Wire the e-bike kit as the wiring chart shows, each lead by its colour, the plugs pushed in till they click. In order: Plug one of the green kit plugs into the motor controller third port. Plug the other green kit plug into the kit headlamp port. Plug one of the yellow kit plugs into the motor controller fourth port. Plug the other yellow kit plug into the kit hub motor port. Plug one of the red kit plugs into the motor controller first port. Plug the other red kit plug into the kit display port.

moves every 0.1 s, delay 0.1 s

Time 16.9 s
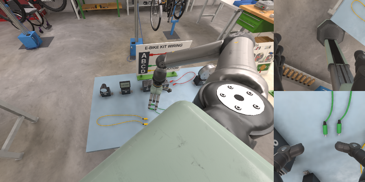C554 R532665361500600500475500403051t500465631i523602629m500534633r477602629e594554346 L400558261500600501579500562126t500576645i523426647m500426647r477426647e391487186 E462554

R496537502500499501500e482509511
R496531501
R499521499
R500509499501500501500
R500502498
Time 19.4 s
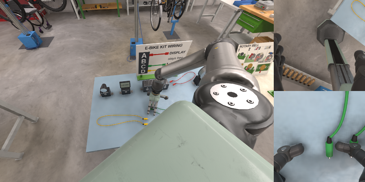C554 R532687361498600500477500403052t500465631i523602629m500534632r477602629e585562350 L400558261500600500579500562126t500576645i523426647m500426647r477426647e391487186 E462554

hold
Rm500499501
Rt500501499m500498499
Rt500504498m500495498
R500500499t500505498m500495498
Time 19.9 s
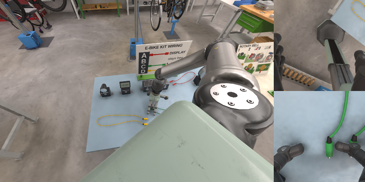C554 R532687361498600500477500403051t500465631i523602629m500533632r477602629e585562350 L400558261500600500579500562126t500576645i523426647m500426647r477426647e391487186 E462554

R500501499m500496499
Rm500496499
Rm500495500
Rt500504500m500495500
R500500499t500506500m500495500
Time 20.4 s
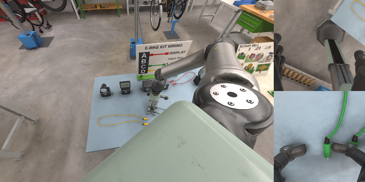C554 R532688361498600500477500403039t500470629i523602629m500526631r477602629e585562350 L400558261500600500579500562126t500576645i523426647m500426647r477426647e391487186 E462554

Rm500495500
R500500499m500495500
Rt500503500m500495500
Rt500503500m500495500
R500500498t500503500m500495500
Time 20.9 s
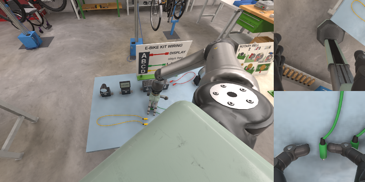C554 R532688361498600500477500403027t500475629i523602629m500520631r477602629e585563350 L400558261500600500579500562126t500576645i523426647m500426647r477426647e391487186 E462554

Rt500504500m500495500
Rt500504500m500495500
R501501499t500504500m500495500
Rt500504500m500495500
Rt500504500m500495500
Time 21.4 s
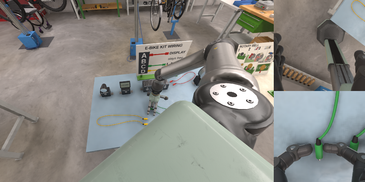C554 R532688361498600500477500403015t500480629i523602629m500513630r477602629e585563350 L400558261500600501579500562126t500576645i523426647m500426647r477426647e391487186 E462554

Rt500504500m500495500
Rt500504500m500498500
Rt500503498i500499501m500494496r500499501
Rt500508495i500494505m500486491r500494505
Rt500513492m500479484
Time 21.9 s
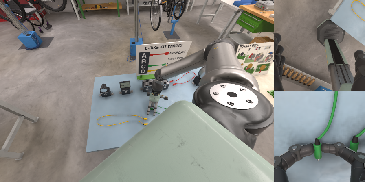C554 R532688361498600500477500403009t500483628i523602630m500509630r477602630e585563350 L400558261500600501579499562126t500576645i523426647m500426647r477426647e391487186 E462554

R500500499i500494505r500494505
Rt500514493i500494505m500479486r500494505
Ri500494505r500494505
Ri500494505r500494505
Ri500494505m500478485r500494505
hold
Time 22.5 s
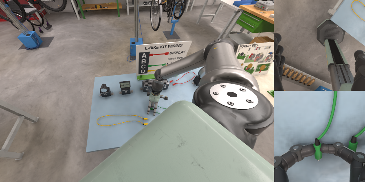C553 R532688361498600499477499403006t500485628i523599633m500508630r477598633e585563350 L400558261500600501579499562126t500576645i523426647m500426647r477426647e391487186 E462554

Ri500493505r500492506
R501494501i500491506r500491506
R501485501
R502472498502501500500i500493504
R504461494500502500500i500493504r500494504
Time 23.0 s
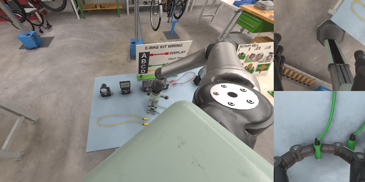C554 R532685361498600500477499403006t500485628i523591638m500508630r477590639e586561349 L400558261500600500579500562126t500576645i523426647m500426647r477426647e391487186 E462554

R508463490497507501500i500493504r500493504
R513474485494513502500i500493504r500494503
R521486481490520504500i500493503r500498501
R526495480488525506500r500498501
R529499492488528508500i500496502r500497501
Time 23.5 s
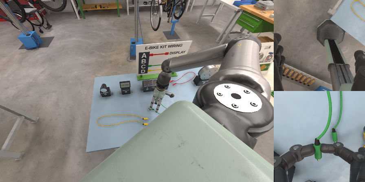C554 R538670355493599492459490409006t500485628i523581644m500508630r477582643e600555341 L400558261500600501579499562126t500576645i523426647m500426647r477426647e391487186 E462554

R528500508488529510500r500498501
R520503522489529511500
R509507532491529512500m500478484r500498501
R502512536492529513500
R498515536494528513500
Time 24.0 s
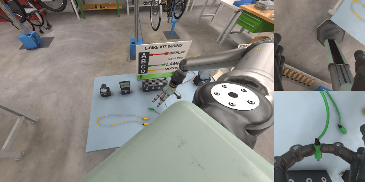C553 R549671362467592482423462448006t500485628i523578645m500508630r477580644e608553332 L400558261500600501579500562126t500576645i523426647m500426647r477426647e390488186 E462554

R498516532496524512500
R498514526498519510500
R498510517500513506500
R497505510501506503500
R498502505501502501500
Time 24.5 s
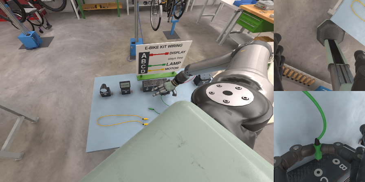C554 R548679378444582492419444484006t500485628i523577645m500508630r477578645e604557336 L400558260500600500579500562126t500576645i523426647m500426647r477426647e390487185 E462554

hold
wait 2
R500499498
hold
hold
R500499498
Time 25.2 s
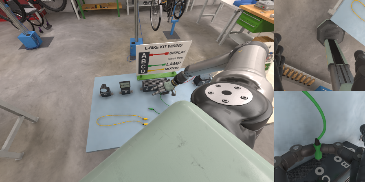C554 R547680379443582494419443485006t500485628i523577645m500508630r477578645e603558337 L400558261500600500579500562126t500576645i523426647m500426647r477426647e390487186 E462554

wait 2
Ri500504498r500504498
Ri500514492r500514492
Ri500514492r500514492
Ri500514491r500514491
Ri500513490r500513491
Ri500512491r500511491
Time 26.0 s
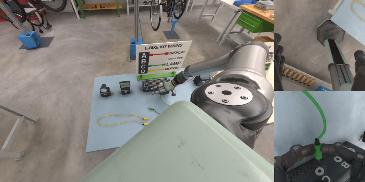C554 R547680379443582494419443485006t500485628i523592637m500508630r477593637e603558337 L400558261500600500579500562126t500576645i523426647m500426647r477426647e390487186 E462554

Rr500508493
Ri500505496
hold
hold
R500498501499500500500
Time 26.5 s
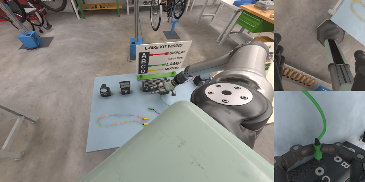C554 R547680379443582494419443485006t500485628i523603629m500508630r477603628e603558337 L400558261500600500579500562126t500576645i523426647m500426647r477426647e390487186 E462554

R500497504
R499496506499500500500
R499497506498499500500
R499497507
R499497508
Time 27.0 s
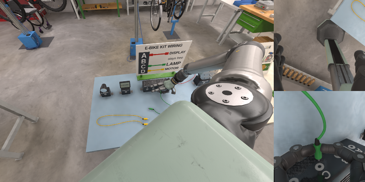C554 R547679382443582491419443486006t500485628i523603628m500508630r477603628e601559338 L400558261500600500579500562126t500576645i523426647m500426647r477426647e390487186 E462554

R499498507e493500507
R499499504
R499498505
R500499504
R498499505
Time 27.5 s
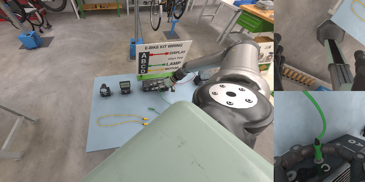C554 R547679386443582491419442486006t500485628i523603628m500508630r477603628e599559341 L400558261500600500579500562126t500576645i523426647m500426647r477426647e390487186 E462554

R498499507
R498499508
R498499509
R498499511
R498498512
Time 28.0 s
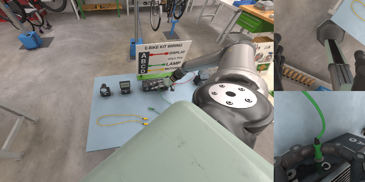C553 R547679388443582490419443487006t500485628i523603628m500508630r477603628e597560343 L400558261500600501579499562126t500576645i523426647m500426647r477426647e390487187 E462554

hold
hold
R498498508501500500500
hold
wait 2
R499499502
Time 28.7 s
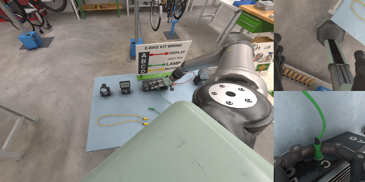C553 R546679389444582490419443487006t500485628i523603628m500508630r477603628e596560344 L400558261500600501579499562126t500576645i523426647m500426647r477426647e390487187 E462554

R500499497
R500499497
hold
hold
hold
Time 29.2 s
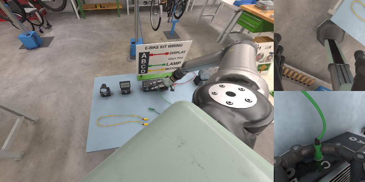C554 R547679387443582491419443486006t500485628i523603628m500508630r477603628e598559341 L400558261500600500579500562126t500576645i523426647m500426647r477426647e390487186 E462554

hold
hold
Rt500510495m500483489
R499499499t500503499m500493497
Rt500499500m500499500
Rm500500499
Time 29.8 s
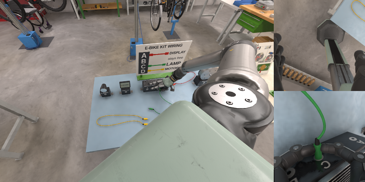C554 R547679388443582491419443486007t500484628i523603628m500509631r477603628e597560342 L400558261500600500579500562126t500576645i523426647m500426647r477426647e390487186 E462554

Rt500499499m500500499
R500499499m500500499
R502495498t500497500m500502500
R504491496t500493500m500509500
R506486492t500491501m500512500
R507483487500499499500t500495501i500500501m500509500r500500501
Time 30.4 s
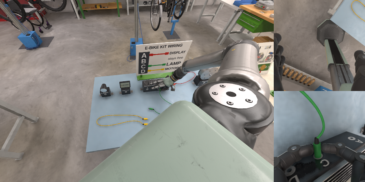C554 R547677387443582491419443486014t500481628i523603628m500512630r477603628e599558340 L400558261500600500579500562126t500576645i523426647m500426647r477426647e391487185 E462554

R505485479501494497500t500499501m500504500
R502488472502489495500t500502500
R498491466504482491500t500502500
R494492460506475488500
R489495458508472487500
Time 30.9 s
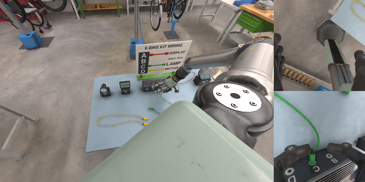C554 R549671375452587486418450471026t500477628i523602630m500521630r477603629e606554334 L400558261500600500579500562126t500576645i523426647m500426647r477426647e390487186 E462554

R484499459509471487500
R478504463511470488500
R472509467512470490500
R469516472513471492500
R469521477514472493500e464510529
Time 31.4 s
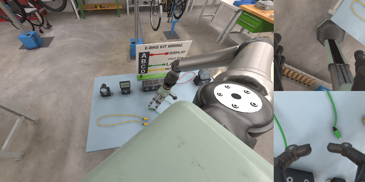C554 R540672355482597486439478424026t500478629i523601631m500521630r477603629e603554337 L400558261500600500579500562126t500576645i523426647m500426647r477426647e390487186 E462554

R473520484512477495500
R479516490509482497500
R488512492505489499500
R495507496503495500500
hold
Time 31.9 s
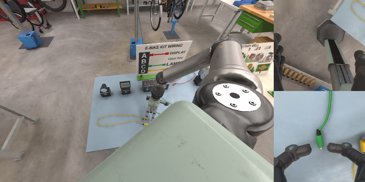C554 R528683347493600501473499404025t500478629i523601631m500521630r477603629e589560348 L400558261500600500579500562126t500576645i523426647m500426647r477426647e391487186 E462554

hold
hold
hold
hold
hold
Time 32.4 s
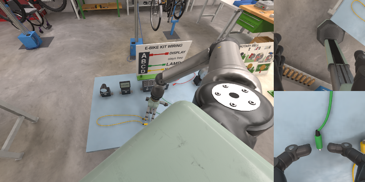C554 R527683347493600502474500403025t500478629i523601631m500521630r477603629e587561349 L400558261500600501579500562126t500576645i523426647m500426647r477426647e390488186 E462554

R500499500
hold
hold
hold
R501501499
R502503498500499500500
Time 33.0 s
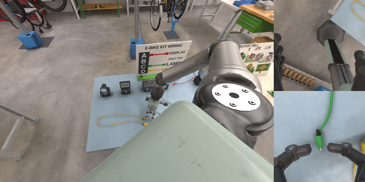C554 R527683348493600502474500403025t500478629i523601631m500521630r477603629e587560349 L400558261500600500579500562126t500576645i523426647m500426647r477426647e391487186 E462554

R503504497
R503504498500498500500
R503504498
R503504498e502505498
R502504498e503507497
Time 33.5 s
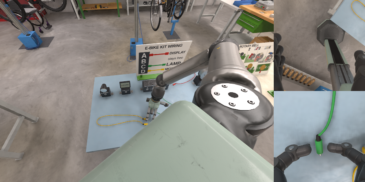C554 R528686347493600501476500403025t500478629i523601631m500521630r477603629e587561349 L400558261500600500579500562126t500576645i523426647m500426647r477426647e391487186 E462554

R502504499e500504499
R501505499
R500505499
R500504499
R500499499
